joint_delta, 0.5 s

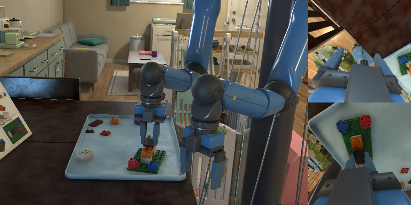R joints -19 7 100 0 -107 -20, 452 -86 69, 0 0 -100, 63 -78 0, 31. L joints 0 17 91 0 -109 0, 536 217 100, 0 0 -100, 0 -100 0, 94. Torso joints 843. Base. Camera 1182 784 547, -62 -73 -29, -77 64 4

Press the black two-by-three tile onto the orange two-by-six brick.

R500500486500514500490 L500501498500501500500 B500500500
